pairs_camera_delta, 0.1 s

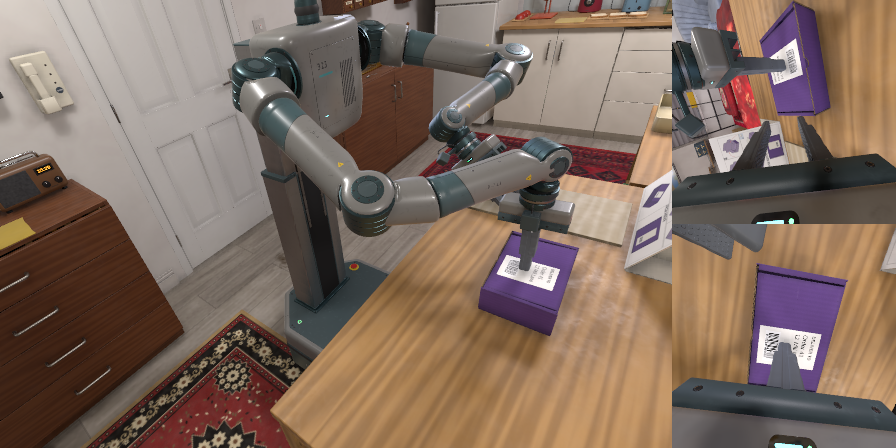R 431 90 812, 16 81 56, 79 23 -57, 0. L 443 -53 879, 63 77 -11, -36 40 84, 50. Base. Camera 1488, -13 -80 -58

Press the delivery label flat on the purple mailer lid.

R: position x=-23 y=-6 z=+16 rotation rx=+0.1 ry=-0.1 rz=+0.0 | L: position x=-1 y=-1 z=+0 rotation rx=+0.0 ry=+0.0 rz=+0.0 | base forward=+0 left=+0 turn_left=+0.0
